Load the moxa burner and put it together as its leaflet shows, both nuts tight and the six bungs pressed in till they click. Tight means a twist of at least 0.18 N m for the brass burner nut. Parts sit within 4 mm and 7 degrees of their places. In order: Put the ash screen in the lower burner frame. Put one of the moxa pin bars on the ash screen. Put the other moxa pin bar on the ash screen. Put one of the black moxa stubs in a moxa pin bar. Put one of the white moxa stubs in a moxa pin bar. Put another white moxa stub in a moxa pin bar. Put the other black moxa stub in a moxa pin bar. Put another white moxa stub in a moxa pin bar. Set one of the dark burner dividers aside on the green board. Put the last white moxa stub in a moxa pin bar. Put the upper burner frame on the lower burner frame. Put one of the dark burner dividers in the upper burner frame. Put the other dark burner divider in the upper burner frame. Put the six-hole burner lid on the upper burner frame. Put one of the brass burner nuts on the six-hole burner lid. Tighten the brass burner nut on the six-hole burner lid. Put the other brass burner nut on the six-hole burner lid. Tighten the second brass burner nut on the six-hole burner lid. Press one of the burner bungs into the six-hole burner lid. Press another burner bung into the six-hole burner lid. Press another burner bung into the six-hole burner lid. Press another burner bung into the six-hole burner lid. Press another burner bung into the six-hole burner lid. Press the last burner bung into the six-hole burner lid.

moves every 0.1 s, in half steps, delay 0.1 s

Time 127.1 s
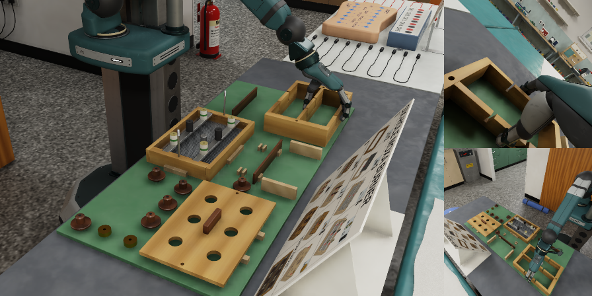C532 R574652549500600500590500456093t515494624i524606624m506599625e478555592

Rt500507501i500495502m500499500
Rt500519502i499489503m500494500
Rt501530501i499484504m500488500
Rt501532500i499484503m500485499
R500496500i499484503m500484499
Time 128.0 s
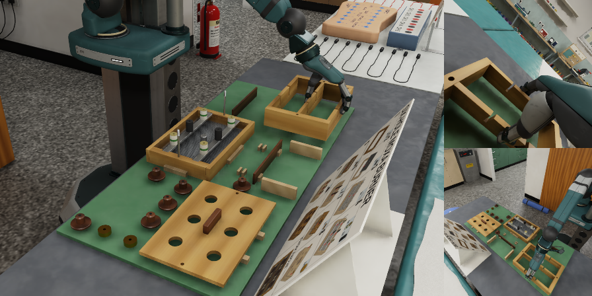C532 R574646549500600500590500456085t515498625i524601626m507597625e477553593

R463406518
R447418526
R433434534
R421450539
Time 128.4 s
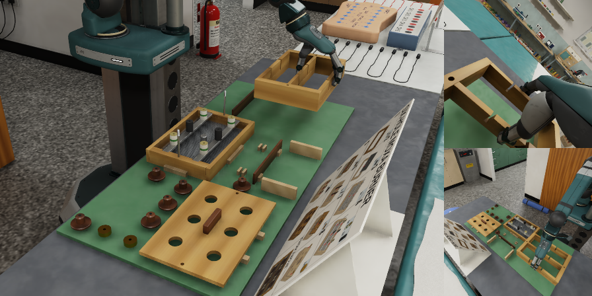C532 R565627554501600499590499456085t515498625i524601626m507597625e467539598

R414468542
R410482543
R412492544
R416496543
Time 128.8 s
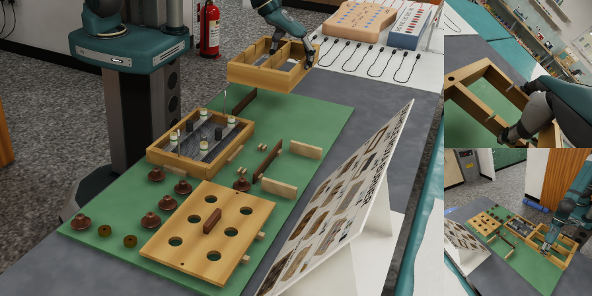C532 R546622563501600499590499456085t515498625i524601626m507597625e451527605

R433498534
R450500524
R474500511i500487502m499484499
R491498504
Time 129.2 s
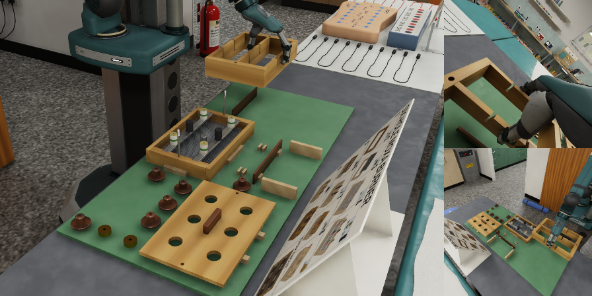C532 R533622569501600499590499456085t515498624i524600626m507597625e440521611

hold
hold
hold
B506500500
B517500500
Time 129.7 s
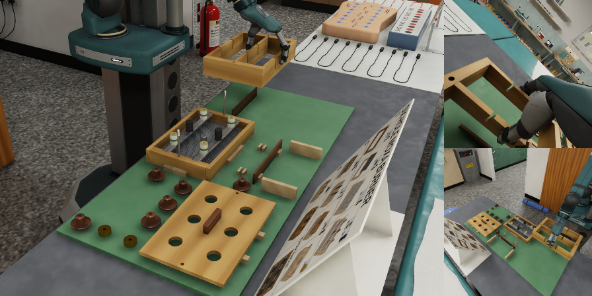C532 R533622569500600500590500456085t515499625i524599626m506597625e439521611

B530500501
B541500501
B551500501
B558500501
